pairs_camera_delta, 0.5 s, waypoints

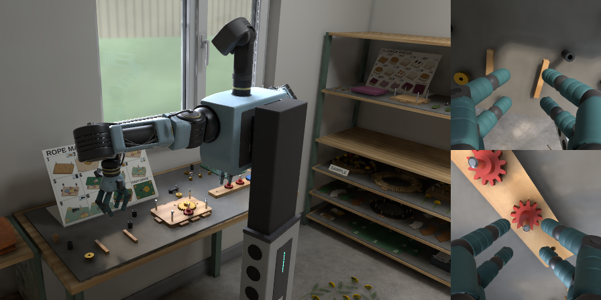R -1 135 1836, -4 94 34, 11 35 -93, 32, tips 18 -24 131, 19 24 131, -19 24 131, -19 -23 131. L -394 208 1410, -4 94 34, 61 -25 76, 33, tips 19 25 131, 19 -25 131, -19 -25 131, -19 25 131. Base. Camera 820, 4 -94 -34

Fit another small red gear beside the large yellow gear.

R: position x=-1 y=+15 z=+5 rotation rx=-0.2 ry=-0.3 rz=+0.3 grip=+1 thumb thumb_x=+0 thumb_y=+0 thumb_z=+0 index index_x=+0 index_y=+1 index_z=+0 middle middle_x=+0 middle_y=+0 middle_z=+0 ring ring_x=+0 ring_y=+0 ring_z=+0 | L: position x=+0 y=+0 z=+0 rotation rx=+0.0 ry=+0.0 rz=+0.1 grip=+1 thumb thumb_x=+0 thumb_y=+0 thumb_z=+0 index index_x=+0 index_y=+0 index_z=+0 middle middle_x=+0 middle_y=+0 middle_z=+0 ring ring_x=+0 ring_y=+0 ring_z=+0 | base forward=+0 left=+0 turn_left=+0.0
